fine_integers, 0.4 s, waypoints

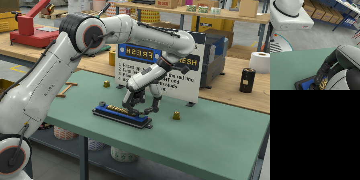R 541 -204 40, -1 0 -100, -51 86 0, 8, tips 26 46 154, 25 85 156, 9 64 89, -14 60 80, -31 59 73. Base. Camera -450 -521 553, 88 31 -37, 35 -94 4
54050,-20388,3993,8271,-30256,-32,770,2559,4566,15435,2533,8507,15554,890,6425,8924,-1444,6018,8006,-3093,5915,7277,0,0,0

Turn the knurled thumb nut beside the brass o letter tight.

54134,-20123,3818,10042,-29856,-93,1231,2610,4262,15425,2551,8922,15549,892,6434,8926,-1478,6064,7979,-3032,5910,7276,-2,-27,0
